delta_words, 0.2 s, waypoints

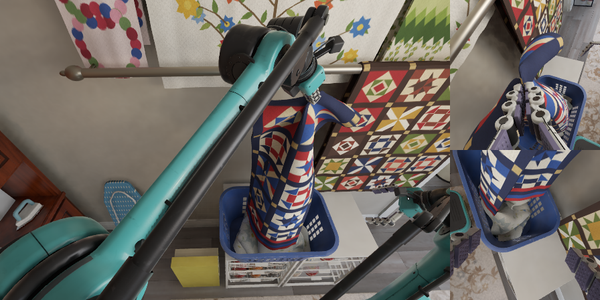R 537 711 401, -42 82 39, 51 -15 85, 116. L 233 314 500, 51 72 47, 58 11 -80, 2. Head -2 46. Camera 1306, 0 72 69, 100 0 0

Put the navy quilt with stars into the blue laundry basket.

R right 0 L down 15 near 1 cw 1 tipleft 1 close 2 E501501
